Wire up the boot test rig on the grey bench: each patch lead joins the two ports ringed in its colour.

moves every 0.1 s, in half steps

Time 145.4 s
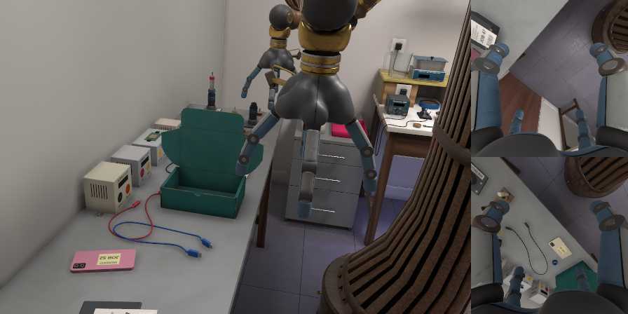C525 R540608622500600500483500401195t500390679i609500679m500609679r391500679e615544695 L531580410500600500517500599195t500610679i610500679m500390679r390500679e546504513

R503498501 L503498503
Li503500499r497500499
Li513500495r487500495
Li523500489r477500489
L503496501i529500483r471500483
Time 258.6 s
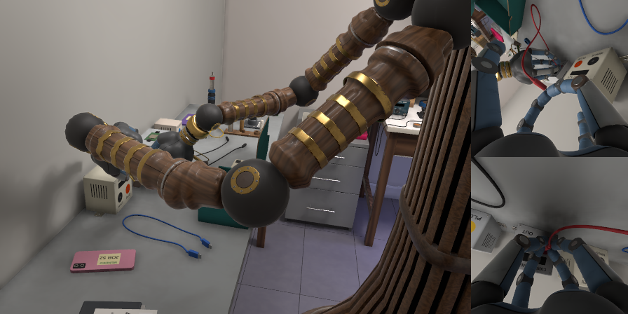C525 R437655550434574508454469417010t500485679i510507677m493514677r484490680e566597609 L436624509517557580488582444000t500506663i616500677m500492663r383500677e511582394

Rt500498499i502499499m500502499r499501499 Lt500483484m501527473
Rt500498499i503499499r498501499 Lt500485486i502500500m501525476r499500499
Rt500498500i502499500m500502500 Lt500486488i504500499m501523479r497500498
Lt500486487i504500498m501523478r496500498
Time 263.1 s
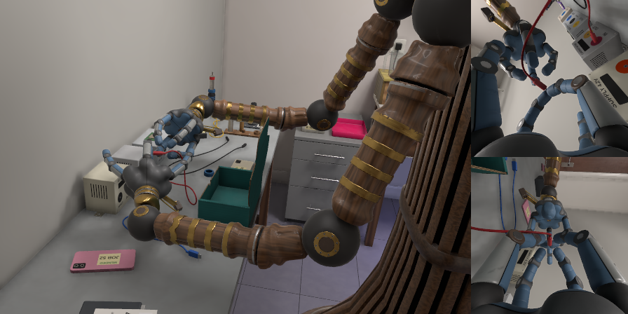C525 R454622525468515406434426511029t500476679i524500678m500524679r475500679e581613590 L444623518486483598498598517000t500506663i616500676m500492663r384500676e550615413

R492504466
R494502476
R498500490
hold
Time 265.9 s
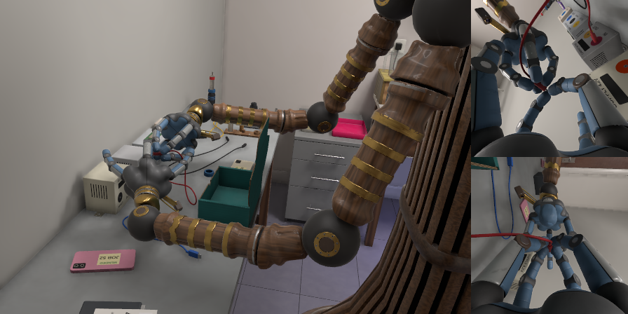C525 R452623520466515407434426512011t500486679i515501678m501516679r485499679e581614588 L444623518486483598498598517002t500510663i617500676m500489663r383500676e550615413

R502498499m499478487 Lt500509500i517500491m500492500r483500491
Rr521501487 Li521500487r479500487
Li517500489r483500489
Li513500491r488500491
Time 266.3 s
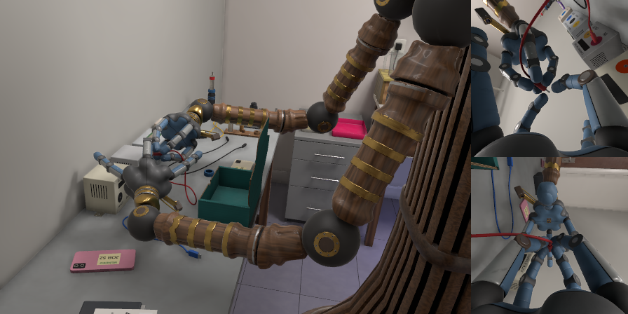C525 R452623520466515407434426512011t500486679i515501678m501516680r485499679e580614588 L444623518486483598498598517017t500518663i641500662m500482663r359500662e550615413

Li507500494r493500494
hold
Li503500497
L503500492r497500497
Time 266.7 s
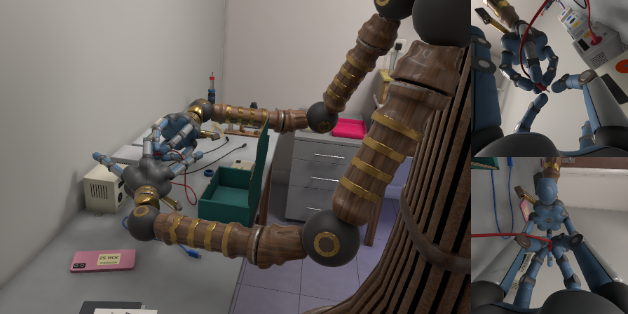C525 R452623520466515407434426512011t500486679i515501678m501516680r485499679e580614588 L444623518486483598498598517017t500518663i641500662m500482663r360500662e550615413

L505502481i505500496r497500497
L499502472i505500496r497500497
L488502470r494500494
L484502476i501500499
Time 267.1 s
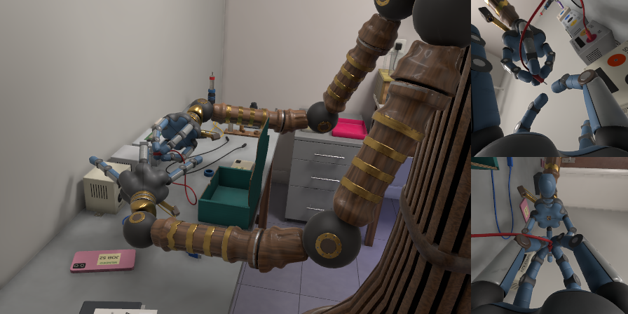C525 R452623520466515407434426512011t500486679i515501678m501516680r485499679e580614588 L442624512486483597498598517017t500518663i645500658m500482663r361500664e550615412

L491500489i501500499
L498498496
hold
hold
R494502500520506500500e495492519 L507504475
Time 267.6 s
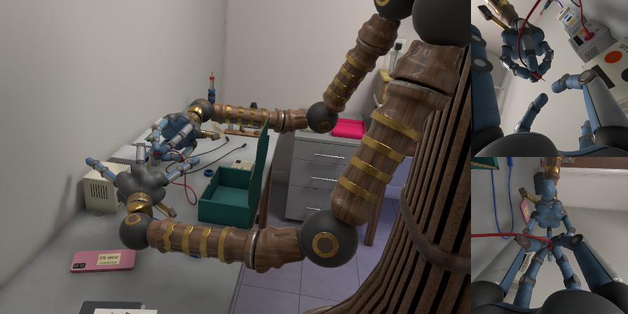C525 R452623520466515407434426512011t500486679i515501678m501516680r485499679e580614588 L441624511486483598498598517017t500518663i645500659m500482663r360500663e548614412

R484504502541512500500 L508506451498502501500e504498479
R479506502553518502500e489478548 L500500437490510502500e476480458
R477508501559520501500 L491492432481520506500e442458444
R475508502561520501500t500515491i480499488m499477486r522501486 L485486428473528509500e419444445
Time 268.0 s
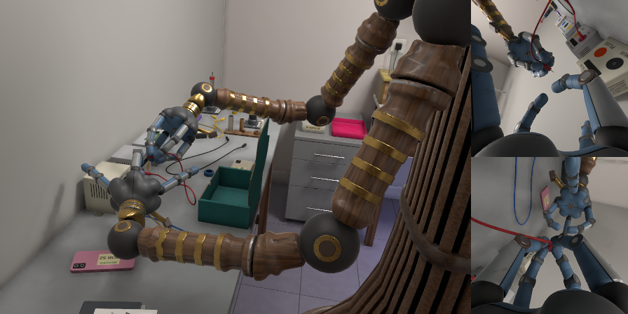C525 R447626521456547423434425492011t500486679i515501678m501516680r485499679e579610597 L441625498493490599497599510017t500518663i644500659m500482663r360500663e545611404

R474508500562522503500t500517490i477499486m499474484r525501484 L480482430467534509500e404434457
R474512500560522503500t500519489i475499484m499472482r527501482 L476476436463538511500e393426473
R475520502553518502500t500519488i474499483m499471481r528501481 L477474440463538511500e393416477
R477530501542514502500 L481478449467532509500
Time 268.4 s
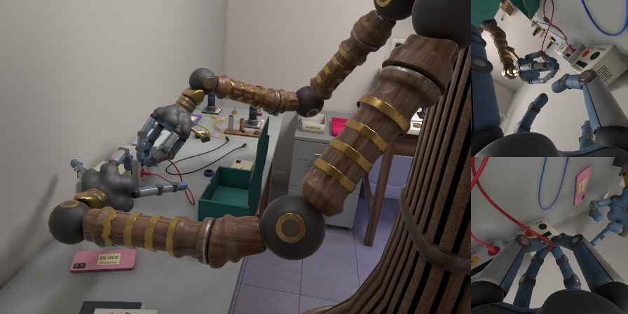C525 R440630522447573457432433470010t500487679i515501678m501516680r486499679e568604600 L437622483519515597489599487017t500518663i644500659m500482663r360500663e525596396

R484534502525510503500t500519488 L488484470479520507500
R493530503 L499492492
R499520503t500517490i477499485m499474483r525501484
Rt500513492i481499489m499478487r521501488
